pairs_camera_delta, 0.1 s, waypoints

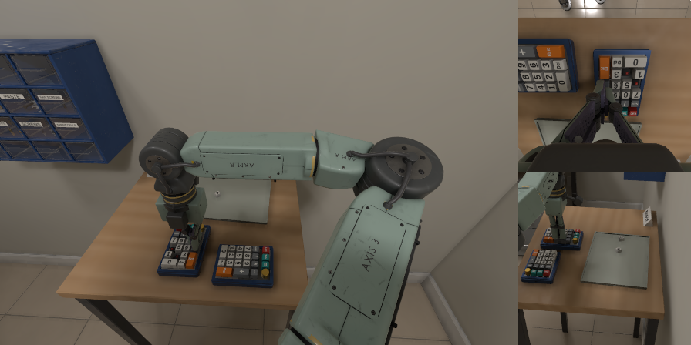R -156 159 530, 0 78 63, -100 -3 4, 0. Base. Camera 510, 0 -78 -62

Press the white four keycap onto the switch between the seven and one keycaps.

position x=+0 y=-12 z=+3 rotation rx=-0.5 ry=-0.2 rz=-0.5 grip=+1 | base forward=+0 left=+0 turn_left=+0.0
